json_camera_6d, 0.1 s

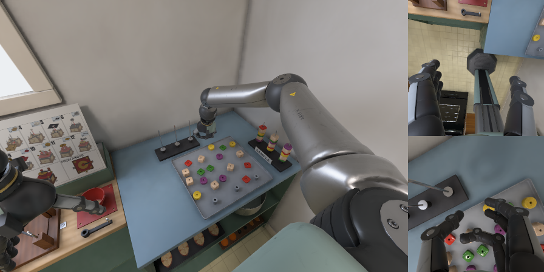R 5 -3 929, -5 44 90, 99 -8 9, 39, tips 0 -33 145, 23 25 147, 0 24 147, -23 -20 111. L -290 184 339, 0 75 67, 85 -35 39, 126, tips 0 76 145, 23 -74 147, 0 -74 147, -23 -74 147. Base. Head -32 42. Camera 728, 0 -74 -67
{"right": {"position": [0.005, -0.003, 0.929], "rotation": [-0.114, -0.894, 0.433, 0.992, -0.081, 0.095], "gripper": 0.039, "thumb": [0.000, -0.033, 0.145], "index": [0.023, 0.025, 0.147], "middle": [0.000, 0.024, 0.147], "ring": [-0.023, -0.020, 0.111]}, "left": {"position": [-0.290, 0.184, 0.339], "rotation": [-0.527, -0.567, 0.633, 0.850, -0.352, 0.393], "gripper": 0.126, "thumb": [0.000, 0.076, 0.145], "index": [0.023, -0.074, 0.147], "middle": [0.000, -0.074, 0.147], "ring": [-0.023, -0.074, 0.147]}, "base": [0.000, 0.000, 0.000], "head": [-0.554, 0.728]}

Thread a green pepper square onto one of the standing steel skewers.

{"right": {"position": [0.034, 0.007, 0.927], "rotation": [0.036, -0.891, 0.453, 0.998, 0.053, 0.026], "gripper": 0.039, "thumb": [0.000, -0.033, 0.145], "index": [0.023, 0.025, 0.147], "middle": [0.000, 0.024, 0.147], "ring": [-0.023, -0.020, 0.110]}, "left": {"position": [-0.290, 0.184, 0.339], "rotation": [-0.527, -0.567, 0.633, 0.850, -0.351, 0.393], "gripper": 0.126, "thumb": [0.000, 0.076, 0.145], "index": [0.023, -0.074, 0.147], "middle": [0.000, -0.074, 0.147], "ring": [-0.023, -0.074, 0.147]}, "base": [0.000, 0.000, 0.000], "head": [-0.554, 0.729]}
